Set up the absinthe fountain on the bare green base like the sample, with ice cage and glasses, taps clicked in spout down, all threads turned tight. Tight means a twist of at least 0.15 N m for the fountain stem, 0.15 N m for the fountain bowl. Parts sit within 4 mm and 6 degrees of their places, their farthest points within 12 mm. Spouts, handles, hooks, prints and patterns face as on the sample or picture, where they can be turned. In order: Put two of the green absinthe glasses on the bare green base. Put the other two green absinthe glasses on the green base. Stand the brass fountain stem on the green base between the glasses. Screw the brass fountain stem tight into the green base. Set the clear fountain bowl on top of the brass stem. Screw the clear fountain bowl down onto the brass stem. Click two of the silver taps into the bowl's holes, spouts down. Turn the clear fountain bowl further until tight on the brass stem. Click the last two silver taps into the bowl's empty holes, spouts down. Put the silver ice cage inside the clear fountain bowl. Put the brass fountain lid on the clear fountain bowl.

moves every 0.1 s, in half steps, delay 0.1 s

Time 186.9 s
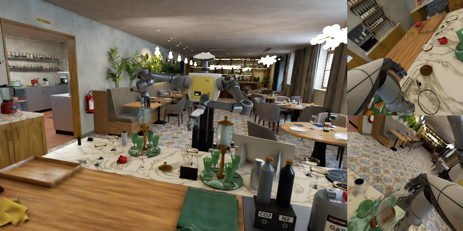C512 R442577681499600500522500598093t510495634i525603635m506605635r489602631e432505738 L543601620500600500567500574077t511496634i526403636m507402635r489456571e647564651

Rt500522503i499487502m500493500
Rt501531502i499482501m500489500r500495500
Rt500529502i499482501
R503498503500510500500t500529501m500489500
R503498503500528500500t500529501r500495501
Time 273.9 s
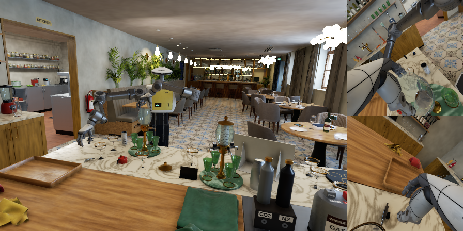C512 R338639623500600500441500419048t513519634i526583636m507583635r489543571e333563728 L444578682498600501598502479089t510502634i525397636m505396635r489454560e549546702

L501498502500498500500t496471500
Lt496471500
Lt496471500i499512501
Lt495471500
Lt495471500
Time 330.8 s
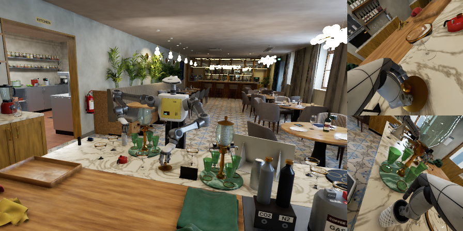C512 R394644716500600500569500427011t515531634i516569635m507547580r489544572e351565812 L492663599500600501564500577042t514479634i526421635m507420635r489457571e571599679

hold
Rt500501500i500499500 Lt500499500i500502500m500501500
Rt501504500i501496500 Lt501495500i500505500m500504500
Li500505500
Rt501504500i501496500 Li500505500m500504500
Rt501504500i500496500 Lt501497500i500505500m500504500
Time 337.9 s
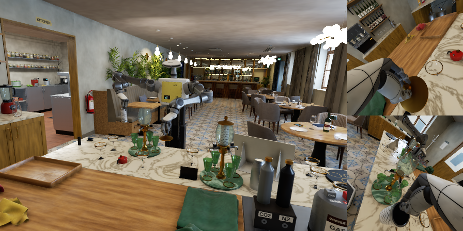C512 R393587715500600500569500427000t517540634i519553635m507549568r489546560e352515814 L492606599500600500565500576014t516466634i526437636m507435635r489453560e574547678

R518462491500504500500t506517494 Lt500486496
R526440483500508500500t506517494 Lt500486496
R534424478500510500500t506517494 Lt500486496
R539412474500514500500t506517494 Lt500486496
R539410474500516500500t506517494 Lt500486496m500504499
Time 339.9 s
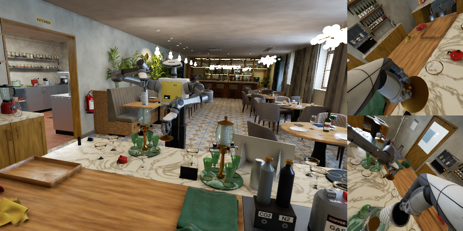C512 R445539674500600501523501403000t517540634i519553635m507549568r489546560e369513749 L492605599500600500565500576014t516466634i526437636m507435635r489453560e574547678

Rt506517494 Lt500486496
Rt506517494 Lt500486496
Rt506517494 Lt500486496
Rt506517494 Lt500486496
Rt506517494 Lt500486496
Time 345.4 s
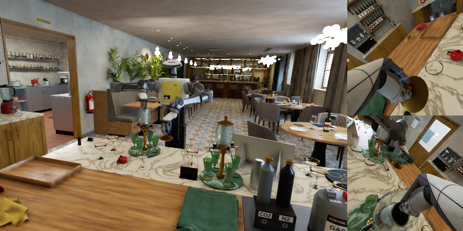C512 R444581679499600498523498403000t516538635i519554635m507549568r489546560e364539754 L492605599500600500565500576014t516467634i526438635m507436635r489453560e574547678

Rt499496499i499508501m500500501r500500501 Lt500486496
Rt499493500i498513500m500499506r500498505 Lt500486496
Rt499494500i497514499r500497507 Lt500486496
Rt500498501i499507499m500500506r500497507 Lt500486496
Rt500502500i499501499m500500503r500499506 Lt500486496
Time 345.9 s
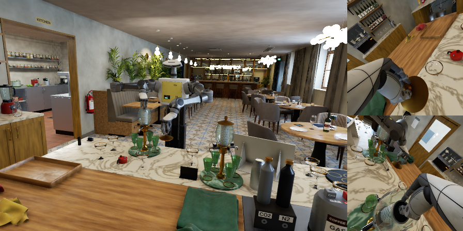C512 R444580679499600498523498403008t515532634i517564636m507548572r489544565e364539754 L492605599500600500565500576014t516467634i526438635m507436635r489453560e574547678

Rm500500502 Lt500486496
Rt501503500m500500502r500501503 Lt500486496
Rt500503500m500500502 Lt500486496
Ri500499500m500500502r500500501 Lt500486496
Rm500500502 Lt500486496
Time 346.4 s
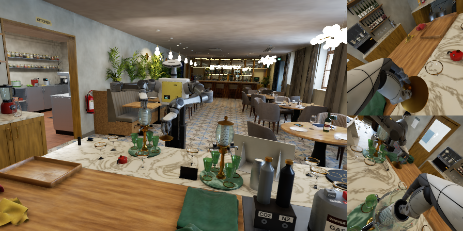C512 R444580679499600498523498403006t516535634i517566635m507548576r489544571e364539754 L492605599500600500565500576014t516467634i526438635m507436635r489453560e574547678

Rt500501500m500500502 Lt500486496
Ri500499500 Lt500486496
Rm500499501 Lt500486496
Rm500499501 Lt500486496
Rm500499501 Lt500486496
Rm500500501 Lt500486496
Lt500486496
R501494502 Lt500486496
R501490502 Lt500486496
R501480502 Lt500486496
R503470501 Lt500486496
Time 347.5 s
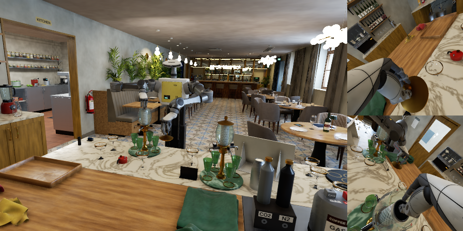C512 R444580679499600498523498403004t516536634i517565635m507547580r489543572e364538754 L492605599500600500565500576014t516467634i526438635m507436635r489453560e574547678

R503464501 Lt500486496
R502462499 Lt500486496
R501468497 Lt500486496
R502478499 Lt500486496
R503488501 Lt500486496
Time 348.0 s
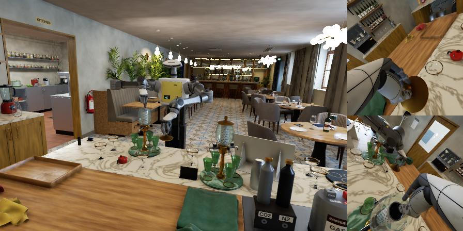C512 R444571678499600498523498403003t516536634i517565635m507547580r489543572e364533753 L492605599500600500565500576014t516467634i526438635m507436635r489453560e574547678

R501494502 Lt500486496
Lt500486496
Lt500486496i498510497
Lt500486496
R499496503 L497486510t500486496
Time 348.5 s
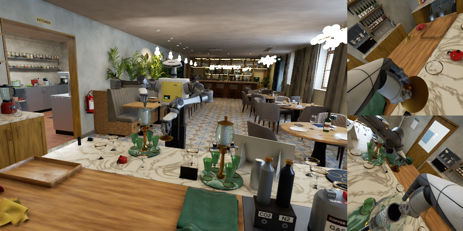C512 R444570678499600498523498403003t516536634i517565635m507547580r489543572e364532752 L492605599500600500565500576014t516467634i526437636m507435635r489453560e574547678

R493492505 L491468521t499486496i498510496
R488488507 L483446534498502501500t499486496
R482484509 L475426546t499486496
R476480509 L472412554500502500500t499486496
R467476509 L469408557500504500500t499486496
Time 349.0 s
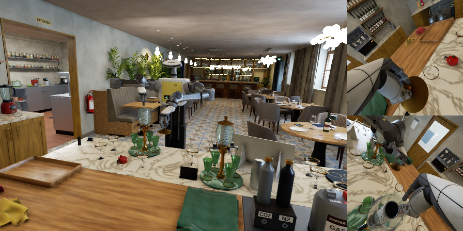C512 R441567678499600498523498403003t516536634i517565635m507547580r489543572e363530755 L488593606499600499565501576014t516467634i526438635m507435635r489453560e577542678

R461474509 L469406557t499486496
R454476509 L469406557500504500500t499486496
R451480511e482480541 L469408557t499486496e488450498
R449486512502500499500 L468410560500504500500t499486496e485446500
R447494512 L464414566500504500500t499486496
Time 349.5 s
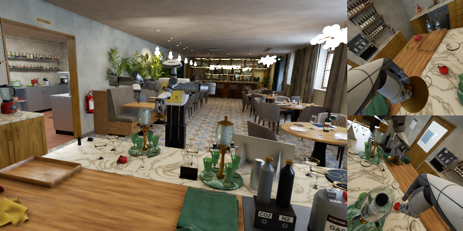C512 R428562680499600498523498403003t516536634i517565635m507547580r489543572e358525765 L479568621499600498567502574014t516467634i526438635m507435635r489453560e578530678

R449504512 L459424572501504502500t499486496
R451514511 L456436580501504502500t499486496
R452524510502500499500 L452450585500504500500t499486496
R459526510 L450466591500504500500t499486496
R465526509 L448480593500504500500t499486496
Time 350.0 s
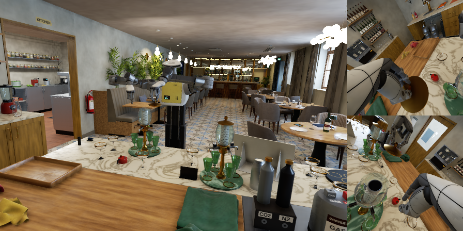C512 R414566683500600499523499403003t516536634i517565635m507547580r489543572e354524777 L466551642498600497570503571014t516467634i526438635m507435635r489453560e573519678

R471524507 L447490596500504500500t499486496m500503499
R479520506e496500512 L447496596501504502500t499486496e449490496
R485516506 L447498596t499486496e447490497
R491510504 L450500597500502500500t499486496e442492499
R495506504 L453514589500504500500t499486496e440504500
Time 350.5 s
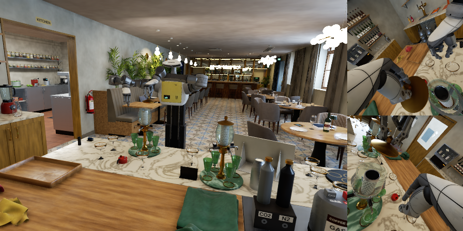C512 R407572684500600499523499403003t516536634i517565635m507547580r489543572e352525784 L451550668497600497572504569014t516467634i526438635m507435635r489453560e561516677

L459532576t499486496e448516499
L475544551501502502500t499486496e461530498
L492548523t499487496e483536496
R506498500 L501534504t499487496e497524497
L506514500t499487496
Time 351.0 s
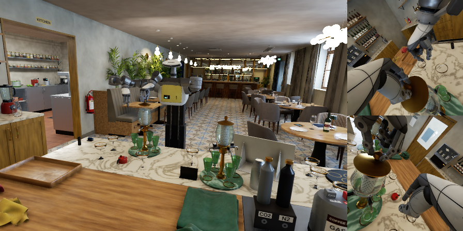C512 R406572685500600499523499403003t516536634i517565635m507547580r489543572e352525784 L443559682497600497573504568014t516467634i526438635m507435635r489453560e550520677

Lt499486496
Lt499486496
Lt499486496
Lt499487496
Lt499487496
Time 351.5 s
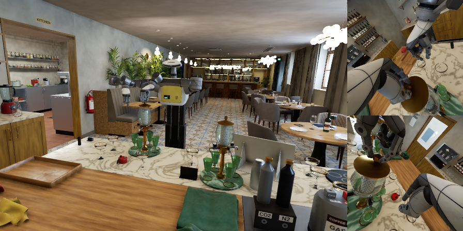C512 R406572685500600499523499403003t516536634i517565635m507547580r489543572e352525784 L443561682497600497573504568014t516467634i526438635m507435635r489453560e550521677

Lt499486496
Lt499486496
Lt499487496
Lt499487496
R505498502 Lt499487496
Lt499486496
Lt499486496
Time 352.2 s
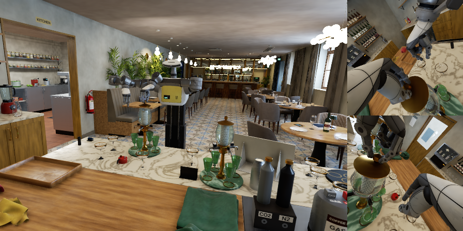C512 R407572684500600499523499403003t516536634i517565635m507547580r489543572e352525784 L443561682497600497573504568014t516467634i526438635m507435635r489453560e550521677

Lt499487496m500504498
Lt499487496
L503498503498500501500t499487496
L503502503497500499500t499486496
L503506501497500497500t499486496m500503499
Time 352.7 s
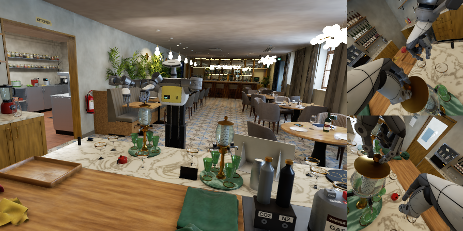C512 R407572684500600499523499403003t516536634i517565635m507547580r489543572e352525784 L443562682497600496573505568014t516467634i526438635m507436635r489453560e550521677

L502512499495500498500t499486496
L503516501t499486496
L503514503t499486496
L505510502t499486496
L505508502t499486496
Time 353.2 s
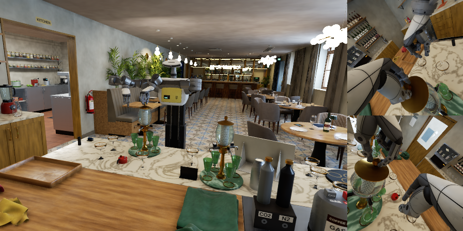C512 R407572684500600499523499403003t516536634i517565635m507547580r489543572e352525784 L443566681498600494573505568014t516467634i526438635m507435635r489453560e549523677

L503506501t499486496
Lt499486496
Lt499486496
L503498503t499486496
Lt499486496
Lt499487496
Lt499487496
Lt499490498i499507498m500503499
Lt500497500i500502500m500501500
Lt500501500i500499500m500499500
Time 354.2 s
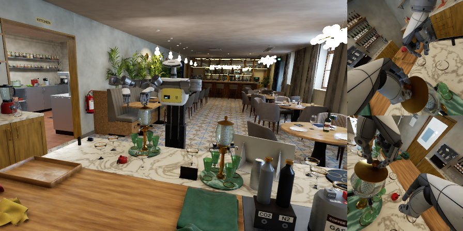C512 R407572684500600499523499403003t516536634i517565635m507547580r489543572e352525784 L443567681498600494573505568014t516467634i526438635m507435635r489453560e549525677

hold
Lt500501499i499499499m500499499
Lt500501500m500499500
Lt499503500i500497500m500496500
Lt499507500i500490500m500492500r500502503
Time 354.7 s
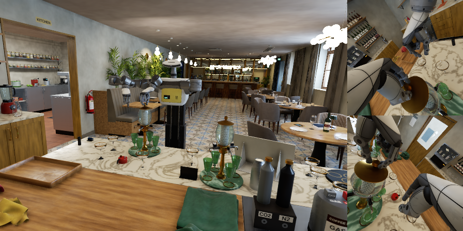C512 R407572684500600499523499403003t516536634i517565635m507547580r489543572e352525784 L443567681498600494573505568019t515469634i525435635m507433635r489453560e549525677

Lt499506500i500489500r500501505
Lt500503500i500493500r500501506
Lt500499500r500501506
Lr500501505
Lr500502504
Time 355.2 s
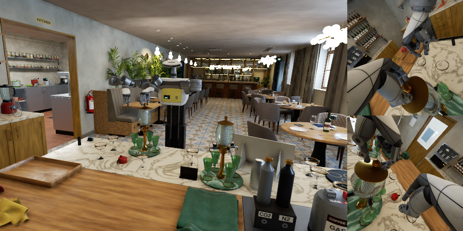C512 R407572684500600499523499403003t516536634i517565635m507547580r489543572e352525784 L443567681498600494573505568032t514474634i526425635m507426635r489455568e549525677

Lr500501503
hold
hold
R499496503t500498500i500502500 L503480503t500502500i500498500m500497500
R493496505t499494500i499506500 L509462501t499505500i500494500m500494500
R486498508t498491500i499509500 L535456491t499509500i500491500m500491500
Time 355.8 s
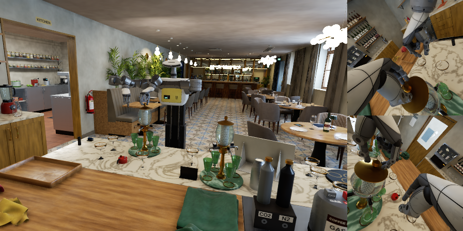C512 R406572684500600499523499403004t516536634i517565635m507547580r489543572e352525784 L443566681498600494573505568032t515474634i526425635m507425635r489456571e549524677

R480498510t498489500i499511500 L565460479t498511500i500489500m500490500
R474496510500502500500t498489500i500511500 L586470468502500499500t498511500i500489500m500489500
R468496511t498489500i500512500 L599480463504500499500t498511500i500490500m500489500e597490507
R463498510501502502500t498489500i500512500 L603484462504500499500e604492513
R461498511501504502500t498489500i500511500 L601486462506500498500e604490519
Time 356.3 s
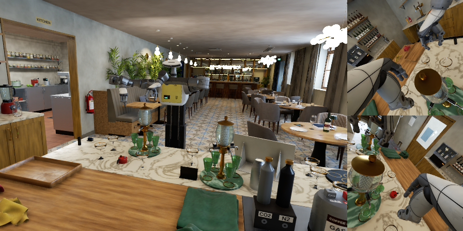C512 R399572687501600499522499403026t514522634i516580635m507548580r489543572e351523790 L460557674498600495573505568062t512488634i526410635m507410635r489456571e568519677

R466496513t498490499i500510500 L601486462
R474496510i500506500 L601486462504500499500
R483498507 L598486466504500499500
R491498504 L593488468
R497498503 L571490474502500499500
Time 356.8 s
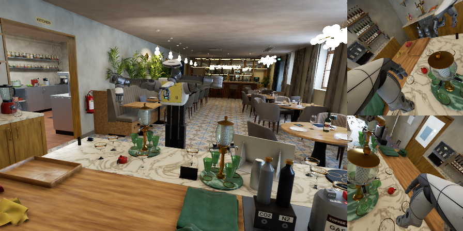C512 R391572689500600500521500402045t512509634i516593635m507548580r489543572e351521796 L488554664499600498574502568070t512492634i526407635m507406635r489456571e596517685

L547492484
L523494493
hold
hold
hold
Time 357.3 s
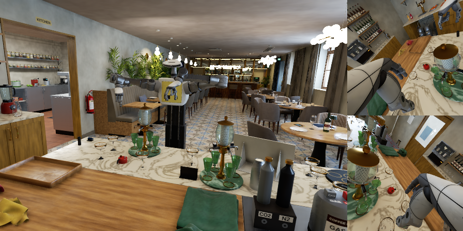C512 R390572689500600500521500402046t512508634i516593635m507548580r489543572e351520796 L499552660499600499574501568070t512492634i526407635m507406635r489456571e606516690

hold
hold
hold
L503498501
hold
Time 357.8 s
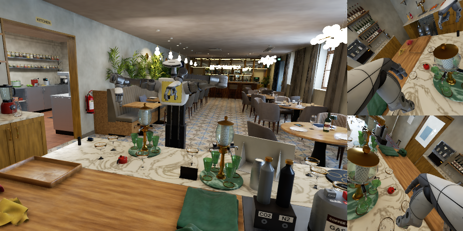C512 R390572689500600500521500402046t512508634i516593635m507548580r489543572e351520796 L499552660500600499574501568070t512492634i526407635m507406635r489456571e606516690

hold
hold
hold
hold
hold
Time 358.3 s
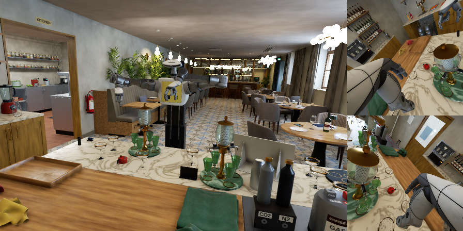C512 R390572689500600500521500402046t512508634i516593635m507548580r489543572e351520796 L499552659500600499574501568070t512492634i526407635m507406635r489456571e605516690

done
